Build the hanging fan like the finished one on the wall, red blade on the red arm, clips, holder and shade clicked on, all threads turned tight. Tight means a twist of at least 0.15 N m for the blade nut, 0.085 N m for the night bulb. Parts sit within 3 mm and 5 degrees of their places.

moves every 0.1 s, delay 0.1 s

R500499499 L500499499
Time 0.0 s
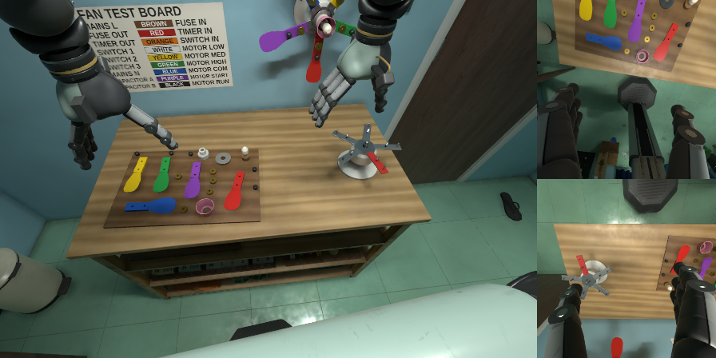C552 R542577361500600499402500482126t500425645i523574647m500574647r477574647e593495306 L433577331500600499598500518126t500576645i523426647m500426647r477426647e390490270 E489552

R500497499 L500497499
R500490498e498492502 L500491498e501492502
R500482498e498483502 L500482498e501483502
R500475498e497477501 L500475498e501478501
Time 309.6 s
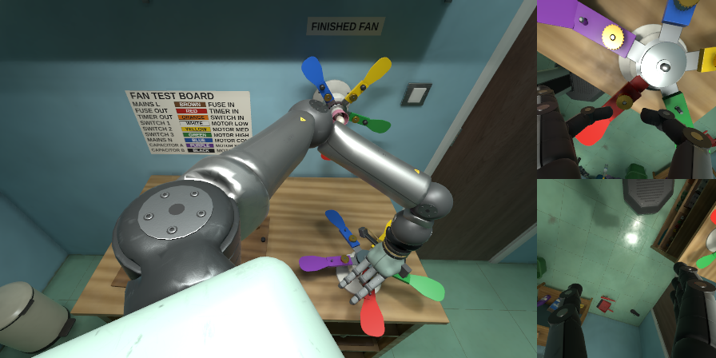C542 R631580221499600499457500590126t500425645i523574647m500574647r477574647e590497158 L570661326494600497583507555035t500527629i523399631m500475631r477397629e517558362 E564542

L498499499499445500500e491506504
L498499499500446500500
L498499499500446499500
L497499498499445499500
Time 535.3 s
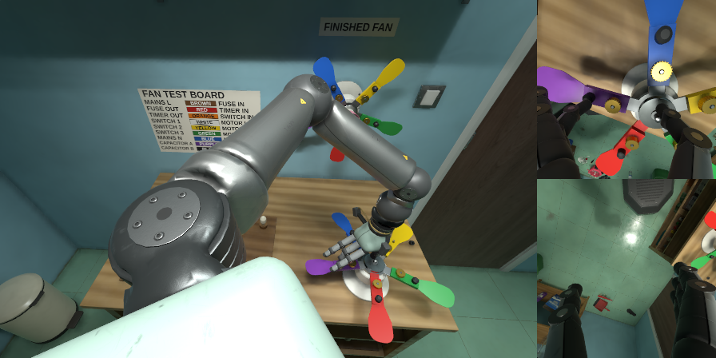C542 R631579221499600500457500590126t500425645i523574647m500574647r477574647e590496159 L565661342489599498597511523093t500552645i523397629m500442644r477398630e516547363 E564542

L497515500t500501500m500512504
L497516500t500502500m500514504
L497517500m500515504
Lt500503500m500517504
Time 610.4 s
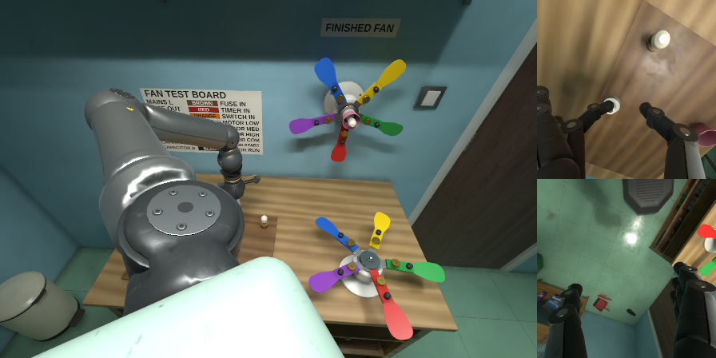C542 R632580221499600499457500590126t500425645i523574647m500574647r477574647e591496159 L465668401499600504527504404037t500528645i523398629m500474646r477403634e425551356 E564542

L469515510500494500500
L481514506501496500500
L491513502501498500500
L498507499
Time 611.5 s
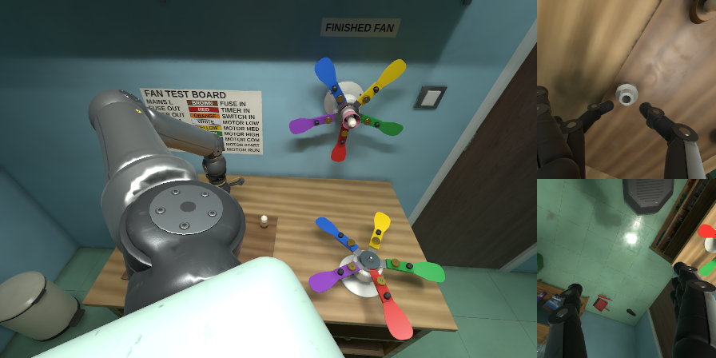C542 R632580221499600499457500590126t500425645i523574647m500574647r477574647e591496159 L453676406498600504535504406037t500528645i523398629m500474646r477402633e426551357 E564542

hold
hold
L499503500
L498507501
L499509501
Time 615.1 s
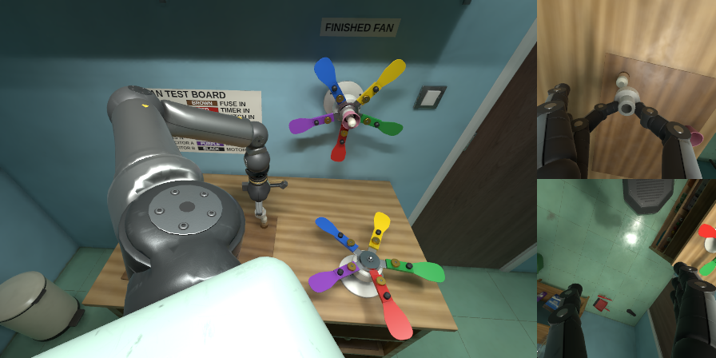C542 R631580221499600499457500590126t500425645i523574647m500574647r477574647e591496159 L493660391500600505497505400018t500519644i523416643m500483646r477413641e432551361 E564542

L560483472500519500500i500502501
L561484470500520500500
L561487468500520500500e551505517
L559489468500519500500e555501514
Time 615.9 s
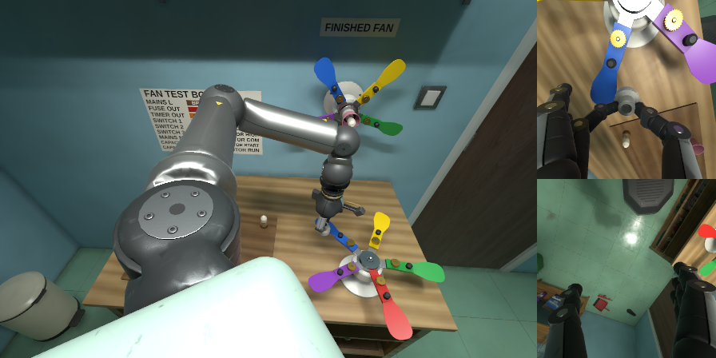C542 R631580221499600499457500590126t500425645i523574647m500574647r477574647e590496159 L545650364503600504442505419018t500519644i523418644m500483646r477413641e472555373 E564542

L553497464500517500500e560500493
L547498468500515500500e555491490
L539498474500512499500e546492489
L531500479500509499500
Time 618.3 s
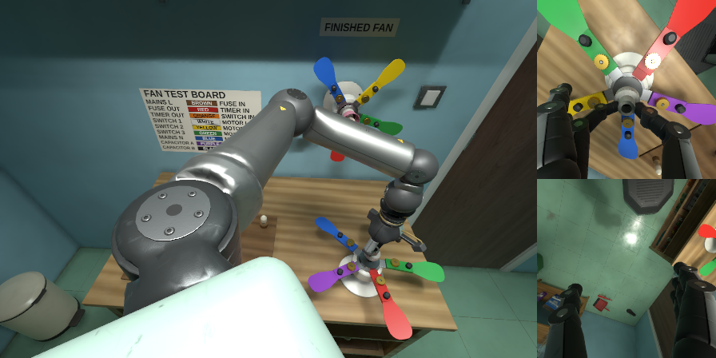C542 R631580221499600499457500590126t500425645i523574647m500574647r477574647e590496158 L575652344504600502418504442018t500519644i523418644m500483646r477413641e508555366 E564542

L499505499
L499505500
L499504500
L499504500
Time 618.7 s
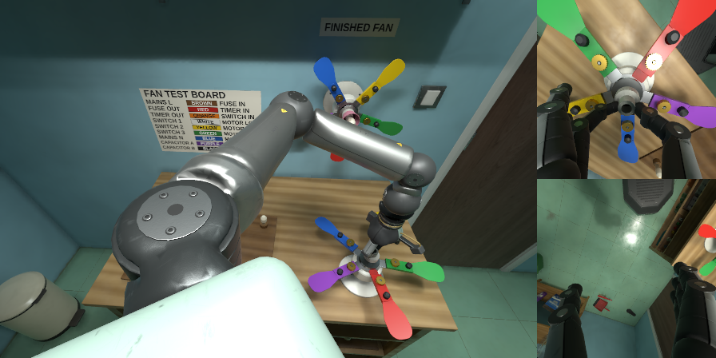C542 R631580221499600499457500590126t500425645i523574647m500574647r477574647e590496158 L575655344503600502418504442018t500519644i523418644m500483646r477413641e508556366 E564542

L499505499
L499504499
hold
L499499500
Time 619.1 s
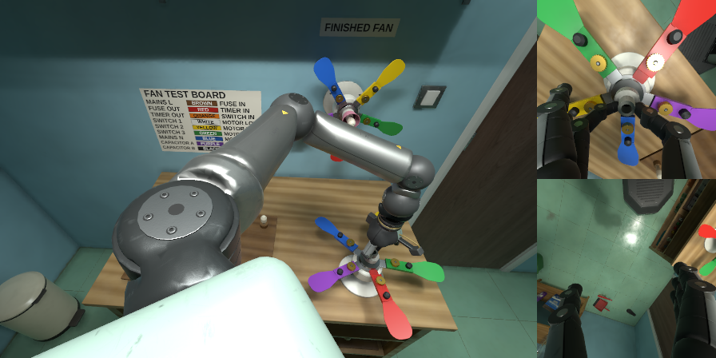C542 R631580221499600499457500590126t500425645i523574647m500574647r477574647e590496159 L575656344504600502418504442017t500518644i523418644m500483646r477413641e509557366 E564542

hold
hold
hold
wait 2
L499501499
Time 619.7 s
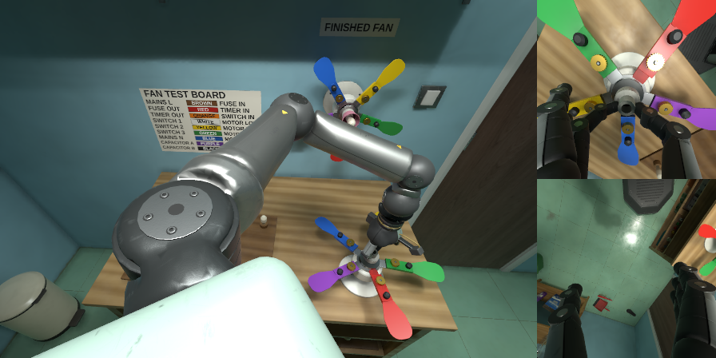C542 R631580221499600499457500590126t500425645i523574647m500574647r477574647e590496159 L575656344503600502418504442017t500518644i523418644m500483646r477413641e509557366 E564542

L499503499
L499506499
L499508500
L498509500
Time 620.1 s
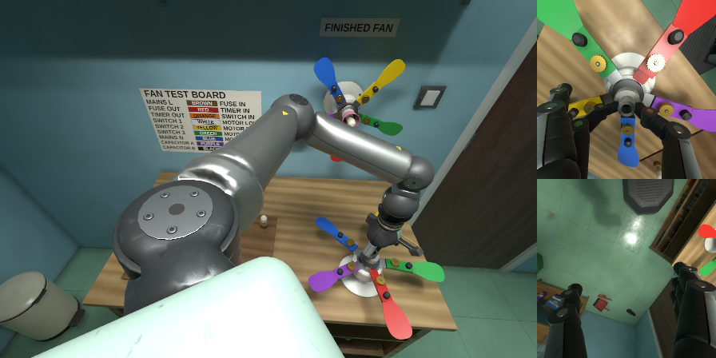C542 R631580221499600499457500590126t500425645i523574647m500574647r477574647e590496159 L575657344504600502418504442017t500518644i523418644m500483646r477413641e509557366 E564542

L498511500
L498511500
L498511500
L499511500
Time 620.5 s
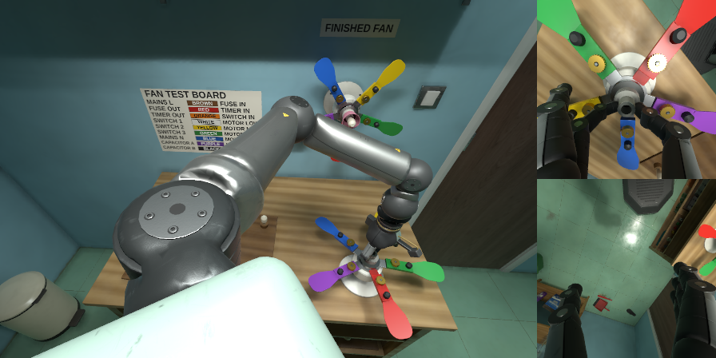C542 R631580221499600499457500590126t500425645i523574647m500574647r477574647e591496159 L576658345504600503419505442017t500518644i523418644m500483645r477413641e510558366 E564542

L499512500
L498513500
L498514500
hold
hold
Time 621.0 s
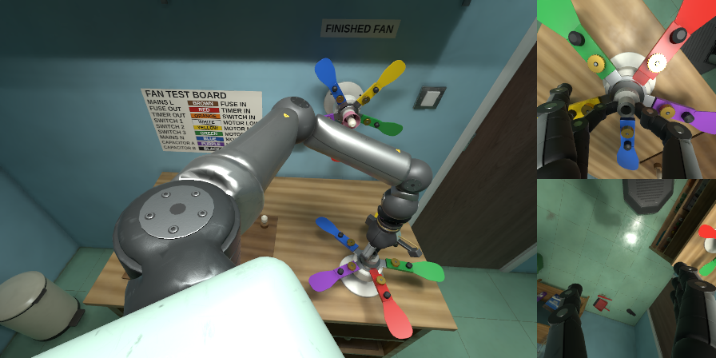C542 R632580221499600500457500590126t500425645i523574647m500574647r477574647e591496160 L576659345504600502419504442017t500518643i523418644m500483645r477413641e511559366 E564542

L499514500
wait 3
L499507500501499500500t500493498i500501500m500512496r500499499
L498501500t500499500i500501500m500501500r500499500
L498500499t500501500i500499500m500499500
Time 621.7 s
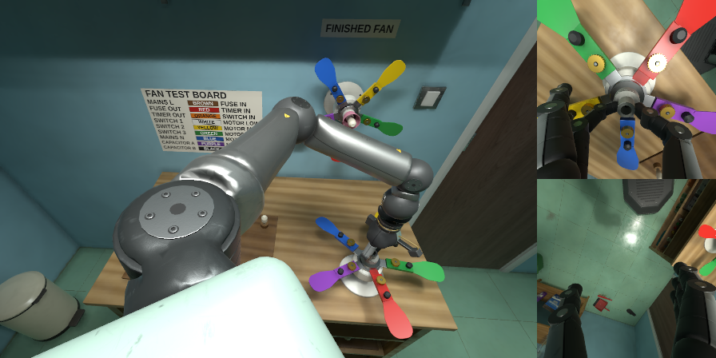C542 R632580221499600500457500590126t500425645i523574647m500574647r477574647e591496160 L576659345503600503419504442017t500518643i523419644m500483645r477413641e511559366 E564542

L498498500i500499500r500499499
L495488501500499499500t500501500
L488477505t500501500m500499500r500501501
L472478516499503499500t500504500m500496500r500502502
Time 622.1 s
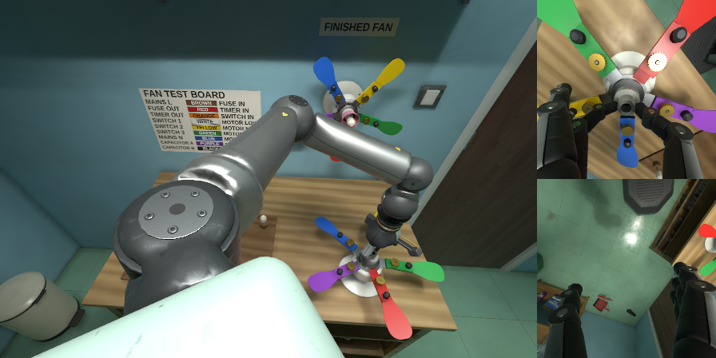C542 R631579221499600499457500590126t500425645i523574647m500574647r477574647e590496158 L574656345503600503419504441022t500520643i523418644m500481646r477413641e508557366 E564542

L456487527498506499500t500509501i500490494m500491501r500492495
L446496534498507500500t500513501i500489493m500488500r500488491
L444501535498507500500t500515501i500489493m500486500r500489492e441497508
L443504532498506499500t500516501i500490493m500486500r500495496e442496504
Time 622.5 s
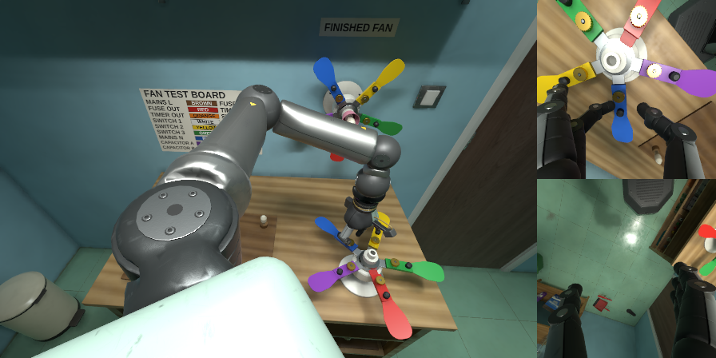C542 R631579221499600499457500590126t500425645i523574647m500574647r477574647e590496158 L558650355505600501416504447034t500526644i523412640m500474646r477409638e488555372 E564542

L442505527498506499500t500515501i500490492m500487501r500496497
L438506519498506500500t500510500m500491500r500496497
L437508509498506500500t500506500m500495500
L437511500498507499500i500496496r500496496
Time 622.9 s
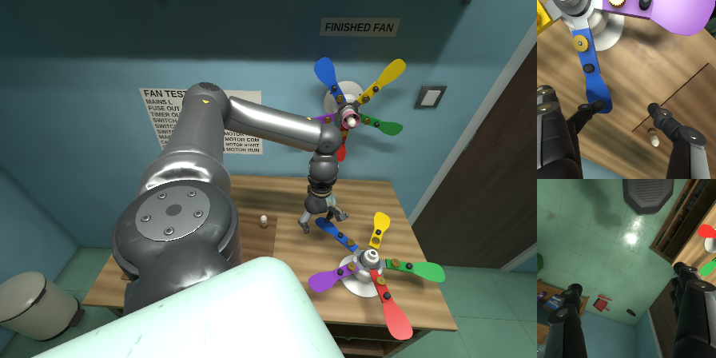C542 R631579221499600499457500590126t500425645i523574647m500574647r477574647e590496158 L533653368506600497411504455065t500542645i523401633m500459647r477404635e461554371 E564542

L436512492498507499500r500496496
L437514484498507500500
L439515478498506500500i500498498e453496474
L441515475498505500500e456495473
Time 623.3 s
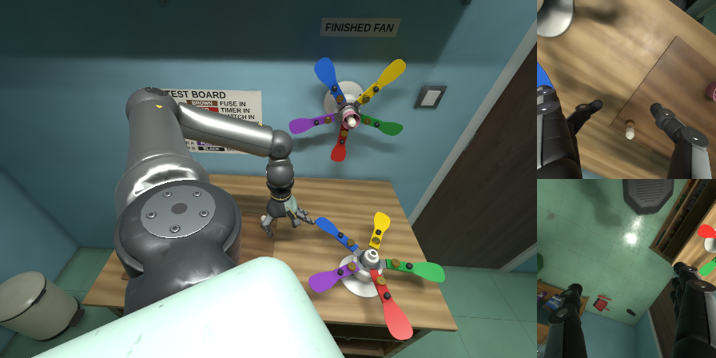C542 R631579221499600499457500590126t500425645i523574647m500574647r477574647e591496159 L506658366506600494407503464069t500544645i523401633m500458647r477403634e436553363 E564542

L443514473498504500500r500496497e459493472
L442515472497502500500i500498498e462492469
L444515473i500495495e463490466
L447514475498498500500r500496496e470490468
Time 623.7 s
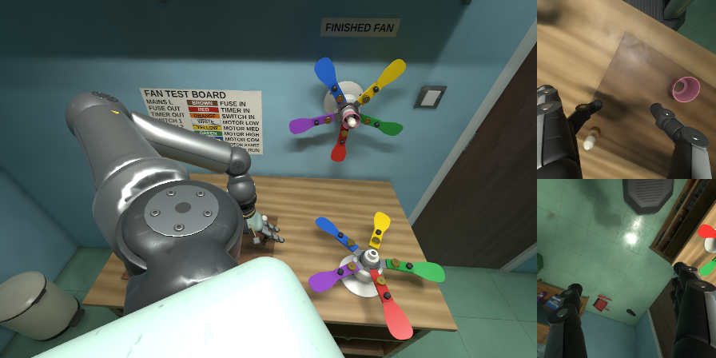C542 R632579221499600499457500590126t500425645i523574647m500574647r477574647e591496159 L480664355506599490405502470069t500544645i523403634m500458647r477402633e417550350 E564542

L452513477498497500500r500496497e475489471
L461513481498497500500e482494477
L470514486
L482514492500499500500
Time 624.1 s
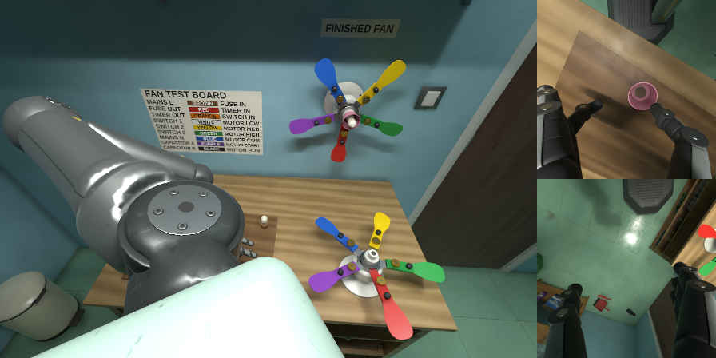C542 R632580221499600499457500590126t500425645i523574647m500574647r477574647e591496159 L460671346506599487406502466069t500544645i523402633m500458647r477399631e406546338 E564542

L492512496500498500500
L497507498
L499502498
hold
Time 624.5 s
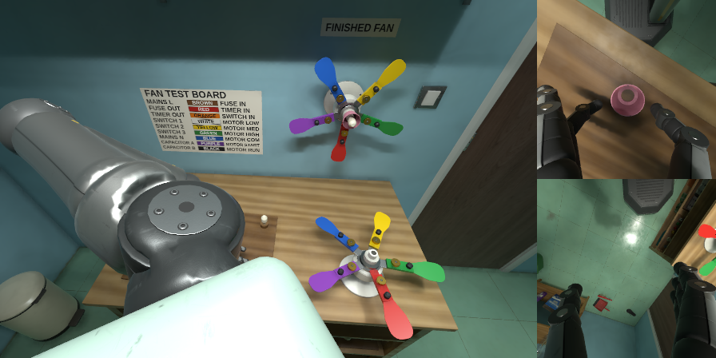C542 R632579221499600499457500590126t500425645i523574647m500574647r477574647e591496159 L454676344507599487407501464069t500544645i523402633m500458647r477397629e405547337 E564542

hold
hold
hold
hold
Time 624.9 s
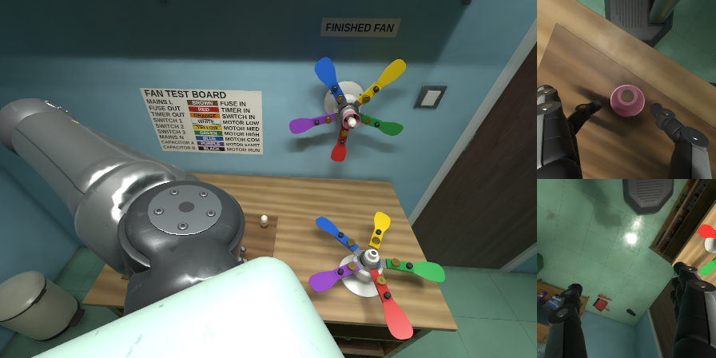C542 R632579221499600499457500590126t500425645i523574647m500574647r477574647e591496159 L454676343507599487407501464069t500544645i523402633m500458647r477397629e405547337 E564542

L501499499
hold
hold
hold
L498504499
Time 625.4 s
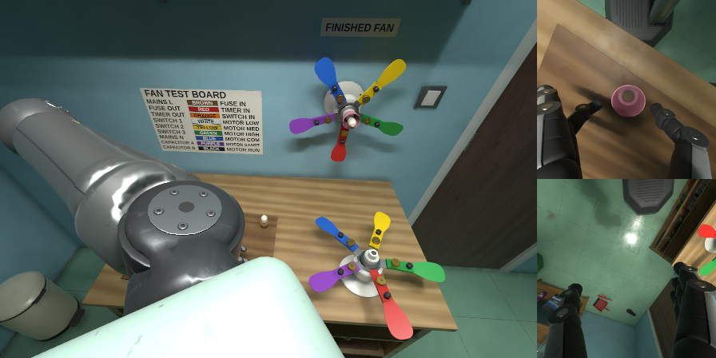C542 R632579221499600499457500590126t500425645i523574647m500574647r477574647e591496159 L455676343507599487407501464069t500544645i523402633m500458647r477397629e405547337 E564542

L497508499
L498509499
L499508500
L500509499
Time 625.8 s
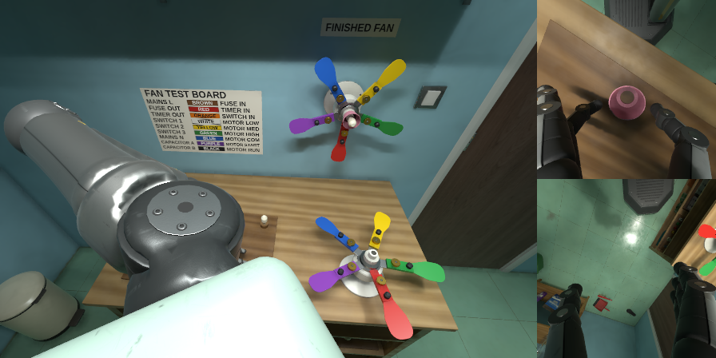C542 R632579221499600499457500590126t500425645i523574647m500574647r477574647e591496159 L454679343507599487407501464069t500544645i523402633m500458647r477397629e406548338 E564542

L500509499
L499509499e502506503
L499508499
hold
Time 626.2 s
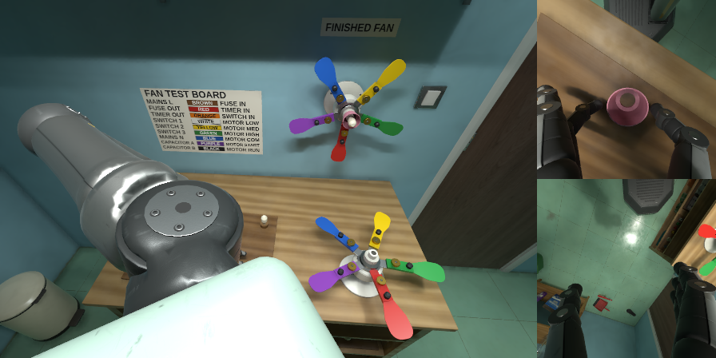C542 R632579221499600499457500590126t500425645i523574647m500574647r477574647e591496159 L454683343507599487407501464069t500544645i523402633m500458647r477397629e408550340 E564542

hold
L500499499
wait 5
L499500498500501500500t500497500m500504500
L499500498500502500500t500493500m500507500
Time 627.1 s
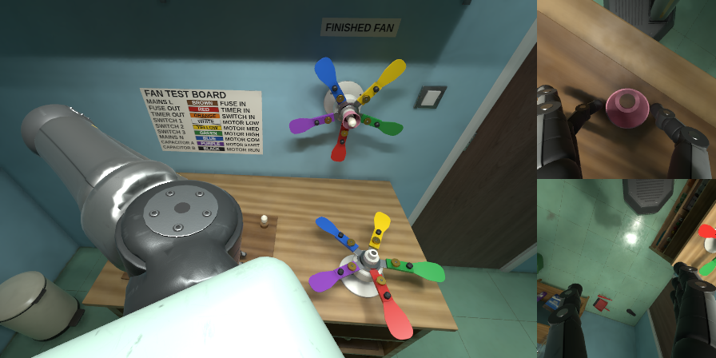C542 R632579221499600499457500590126t500425645i523574647m500574647r477574647e591496159 L454684344507599487407501465069t500544645i523402633m500458647r477397629e408551341 E564542

Lt500490500m500510500
Lt500488500m500512500
Lt500499500m500502500
Lt500496499i500497497m500507499r500502502
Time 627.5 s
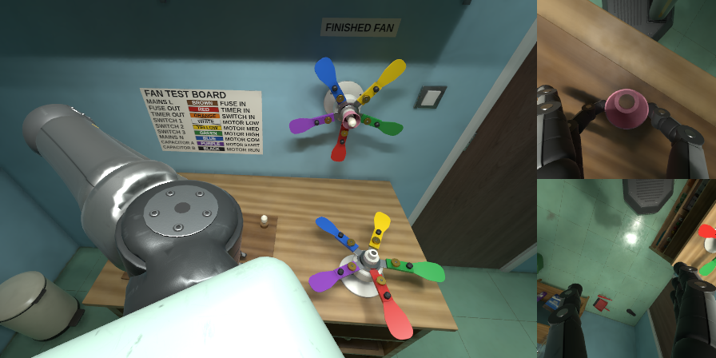C542 R632579221499600499457500590126t500425645i523574647m500574647r477574647e591496159 L454684343506599486406501466050t500535645i523402633m500468647r477397629e408551341 E564542

Lt500493499i500499500m500511498r500506505
Lt500490498i500503502m500514497
Li500505504r500506505
Lt500490498i500506505m500513497r500506505
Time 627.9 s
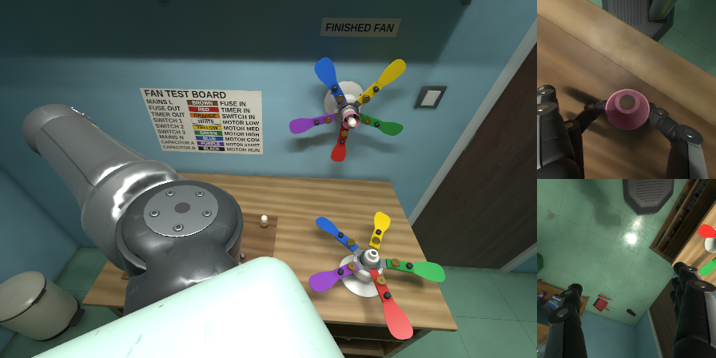C542 R632579221499600499457500590126t500425645i523574647m500574647r477574647e591496159 L454684343506599486406501466047t500534645i523404635m500470646r477402633e408551341 E564542

L500497499i500507505r500506505
L502485500500501500500r500507505
L507473502500504500500
L523467509500511500500i500504502e503493503
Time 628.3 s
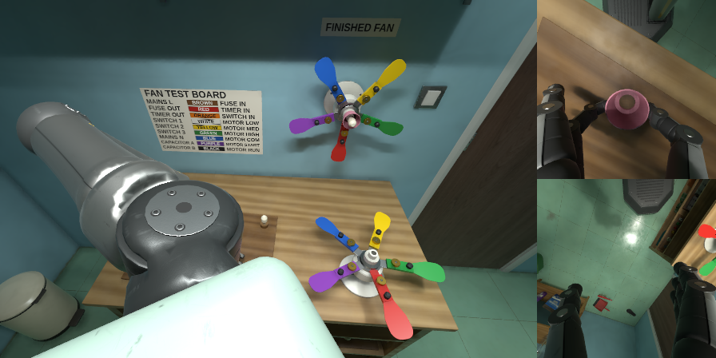C542 R632579221499600499457500590126t500425645i523574647m500574647r477574647e591496159 L455680344506599486405501467047t500534645i523411640m500470646r477409639e408550340 E564542

L540467517500517500500i500504502r500504502
L552471523500520500500i500504502r500504502
L557476525500521500500i500505502r500505503
L559477526500521500500i500505502r500505503
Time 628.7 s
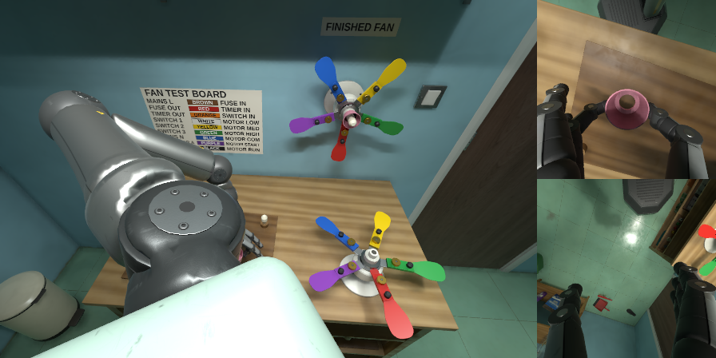C542 R632579221499600499457500590126t500425645i523574647m500574647r477574647e591496160 L473666352503599485400502493047t500534645i523415642m500470646r477414641e414548347 E564542

L557477525501518500500
L559476525501516500500i500504502
L557477523500514500500
L559478520500513500500
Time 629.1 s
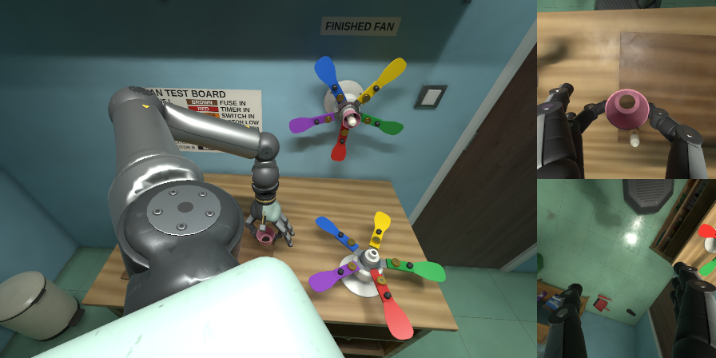C542 R631579221499600499457500590126t500425645i523574647m500574647r477574647e591496159 L498657363499599485402502519047t500534645i523420644m500470646r477418644e432552361 E564542

L561479516501513500500e559502524
L563481508501513500500e562497519
L564482500501513500500e566496515
L564485490501513500500e568495510
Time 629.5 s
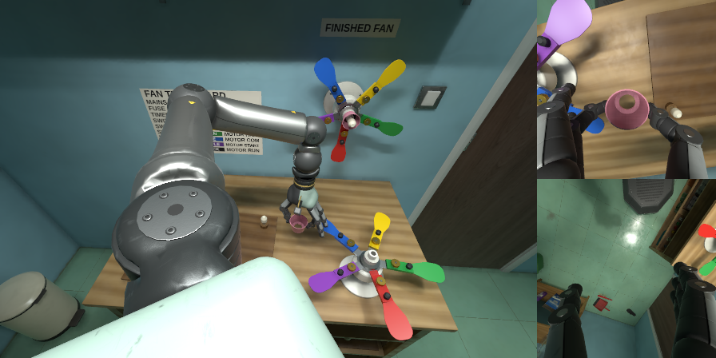C542 R631580221499600499457500590126t500425645i523574647m500574647r477574647e591496158 L525650368496599485408502538047t500534645i523422645m500470646r477418644e457553371 E564542

Re501498502 L563488480501513500500e570486503
L559492472501513500500e569481496
L557493468501514500500e568480491
L552495467501513500500e562484487
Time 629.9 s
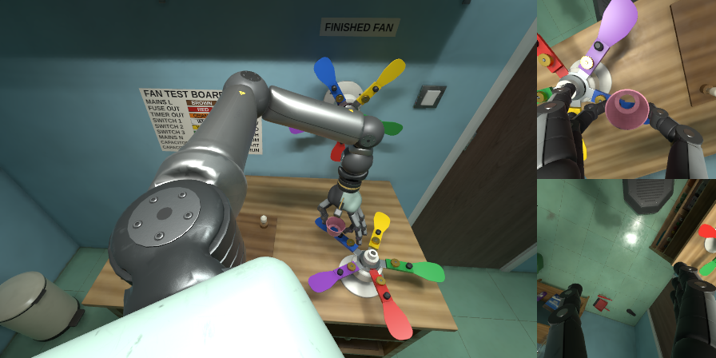C542 R631579221499600499457500590126t500425645i523574647m500574647r477574647e590495158 L552645359493599487417501556047t500534645i523422645m500470646r477418644e485548372 E564542

L545497469500510499500e553491484
L537500473500508499500
L529501479500506500500
L520504486500504500500
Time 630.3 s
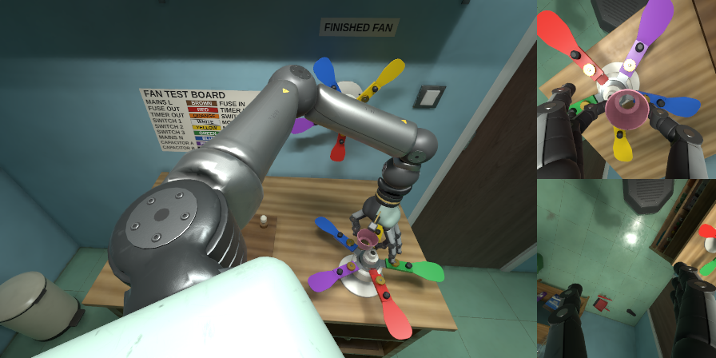C542 R631580221499600499457500590126t500425645i523574647m500574647r477574647e590496159 L571645347491599489426501568047t500534645i523422645m500470646r477418644e508543366 E564542

L510506492500503499500
L504504497
L500501499
hold
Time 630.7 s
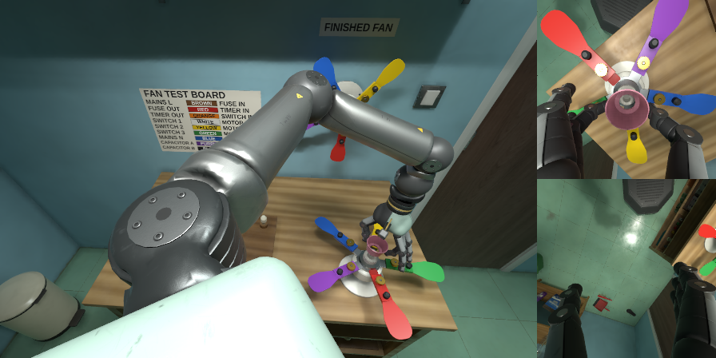C542 R631580221499600499457500590126t500425645i523574647m500574647r477574647e590496158 L576647344491599489429501570047t500534645i523422645m500470646r477418644e515545363 E564542

hold
hold
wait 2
L498499500
hold
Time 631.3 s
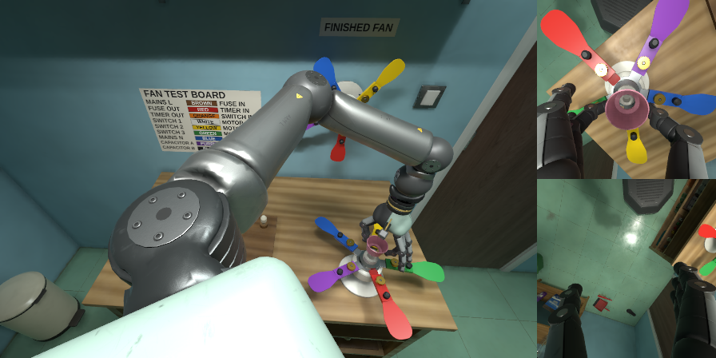C542 R631580221499600499457500590126t500425645i523574647m500574647r477574647e590496159 L575647344491599489429502570047t500534645i523422645m500470646r477418644e515545363 E564542

hold
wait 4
L499501499
L500503499499500501500
L500504500498500501500
